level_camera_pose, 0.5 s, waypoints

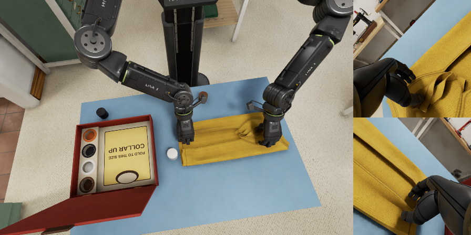R 21 702 236, -1 99 12, 14 13 -98, 33, tips 13 17 104, 18 62 106, 3 62 105, -11 62 102, -23 64 91. L 304 692 217, -1 99 12, -13 -12 98, 33, tips 13 -16 105, 18 -62 105, 3 -62 105, -10 -62 102, -23 -63 92. Base. Camera 1529, -4 91 40, 100 4 0
R505676309499599512514513402033t500500500i500500500m500500500r500500500l500500500 L576673304499599512487488598033t500500500i500500500m500500500r500500500l500500500 B500500500

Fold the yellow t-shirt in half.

R507674297501600494514494401033m500501500 L577672289501600497487503599033i500499500
